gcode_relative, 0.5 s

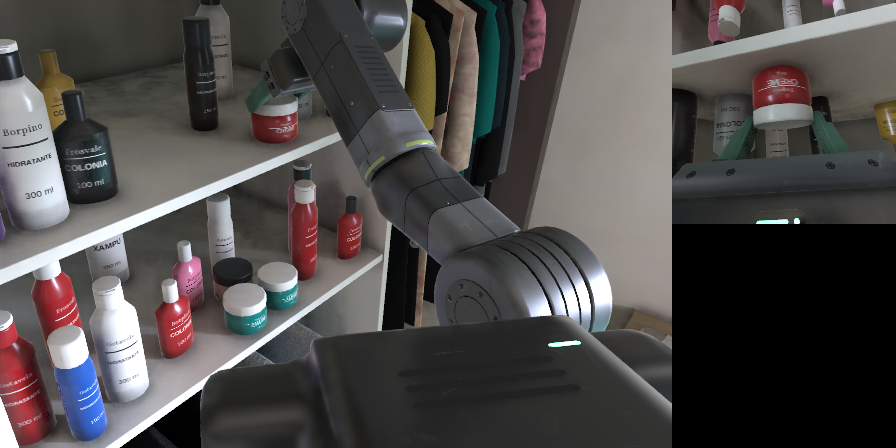R 296 562 1544, 12 78 -62, -99 15 0, 65. Camera -273 -6 1796, 68 54 -50, 63 -77 3

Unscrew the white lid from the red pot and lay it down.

G91 G1 X0.0 Y0.0 Z1.0 A0.2 B0.1 C27.3 S55.4
